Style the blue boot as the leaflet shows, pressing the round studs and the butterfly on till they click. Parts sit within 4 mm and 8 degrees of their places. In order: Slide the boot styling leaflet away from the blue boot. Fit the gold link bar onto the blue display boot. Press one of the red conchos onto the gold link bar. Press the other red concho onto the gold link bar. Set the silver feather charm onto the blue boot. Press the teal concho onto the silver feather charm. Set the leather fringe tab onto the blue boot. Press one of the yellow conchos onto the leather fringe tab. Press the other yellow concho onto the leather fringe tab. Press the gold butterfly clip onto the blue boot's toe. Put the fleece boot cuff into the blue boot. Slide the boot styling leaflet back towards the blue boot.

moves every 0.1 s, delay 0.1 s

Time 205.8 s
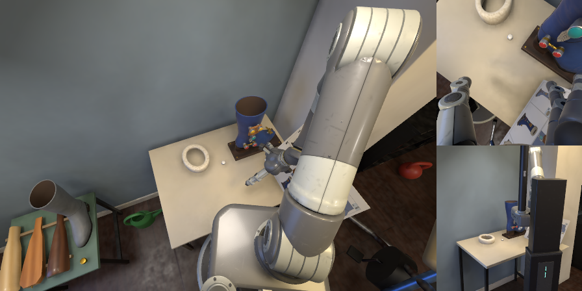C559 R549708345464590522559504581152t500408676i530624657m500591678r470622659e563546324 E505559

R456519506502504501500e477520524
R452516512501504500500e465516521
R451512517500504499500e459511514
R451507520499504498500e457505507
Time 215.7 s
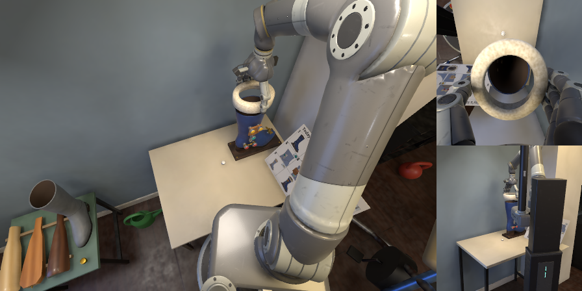C559 R539642395500600500464500593141t500417676i530577678m500582679r470577678e553532306 E505559

R501500500
hold
hold
hold
R500504499
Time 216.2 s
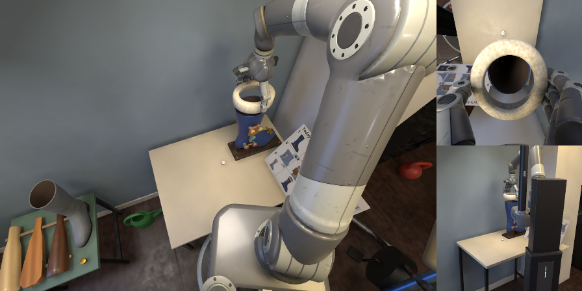C559 R539642395500600500464500593141t500417676i530577678m500581679r470576678e553532306 E505559

R500508499
R500511499
R500512499
R500511499
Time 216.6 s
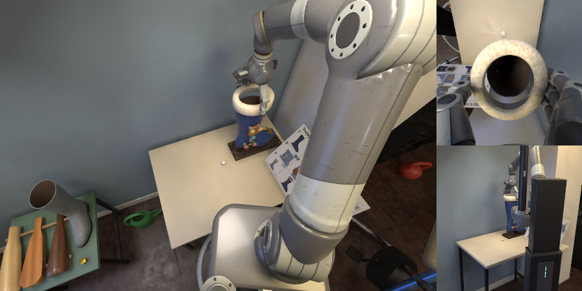C559 R539646395500600500464500593141t500417676i530577678m500581679r470576678e553532307 E505559

R500508500
R500507500
R500507500
R500505500
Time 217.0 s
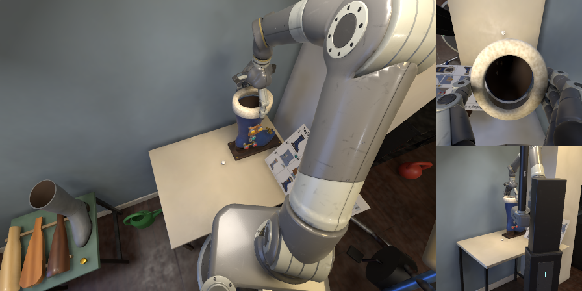C559 R539650395500600500464500593141t500417676i530577678m500581679r470576678e553533309 E505559

R500504500
hold
hold
hold
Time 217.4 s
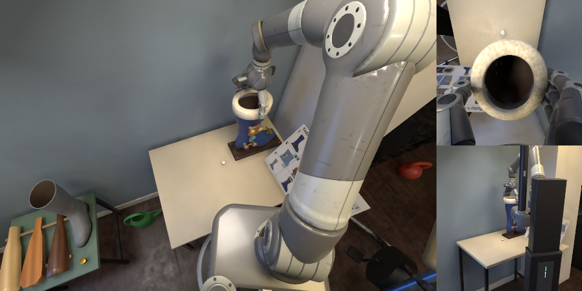C559 R539651395500600500464500593141t500417676i530577678m500581679r470576678e553534310 E505559

R500502500
R500505500
R501508500
R500510500
R500509500
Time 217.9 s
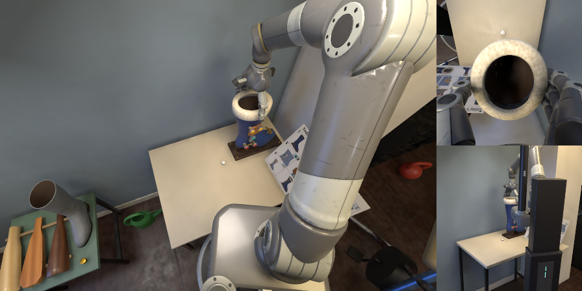C559 R539653395500600500464500593141t500417676i530577678m500581679r470576678e553534311 E505559

R500507500
R500506499
R500505499
R500503500
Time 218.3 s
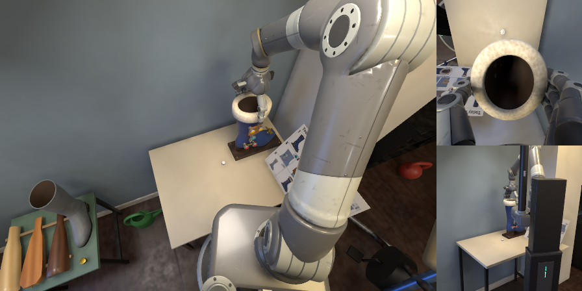C559 R539657395500600500464500593141t500417676i530577678m500581679r470576678e553535312 E505559

R500502500
R500501500
R500501500
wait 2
Rt500507502i500495501m500497501r500494501
